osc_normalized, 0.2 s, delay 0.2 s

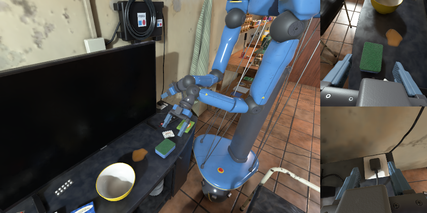R 514 -77 855, 53 -53 -66, -70 -71 0, 60. L 515 274 848, 52 53 -67, 71 -70 0, 88. Camera 612 846 1370, -5 -83 -55, -100 6 0

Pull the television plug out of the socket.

[-0.004, -0.003, -0.069, 0.000, 0.000, 0.000, -0.28, 0.001, 0.000, -0.079, 0.000, 0.000, 0.000, -0.87]
